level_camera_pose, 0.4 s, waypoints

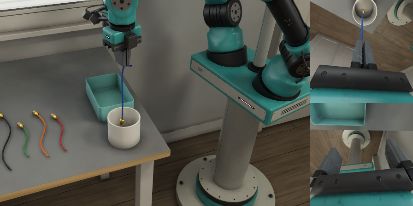R -118 635 1242, 0 100 0, -56 0 83, 94. L -70 553 937, 0 100 0, 76 0 66, 3. Camera 1672, 2 60 80, 100 -4 0
R471659561500600500444500583094 L482638484500600500576500566003

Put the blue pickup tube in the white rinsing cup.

L485653478499600500576500566000
